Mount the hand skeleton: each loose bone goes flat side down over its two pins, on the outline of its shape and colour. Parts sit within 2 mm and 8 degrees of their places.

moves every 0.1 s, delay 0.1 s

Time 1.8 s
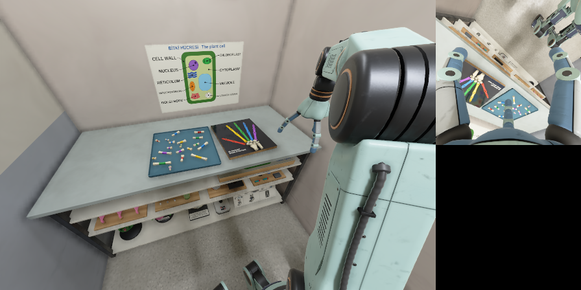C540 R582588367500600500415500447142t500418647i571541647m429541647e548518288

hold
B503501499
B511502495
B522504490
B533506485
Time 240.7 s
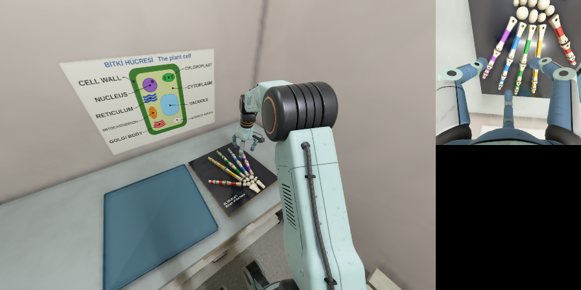C540 R534630394500600500402500481081t500452647i542524647m458525647e536535313

done
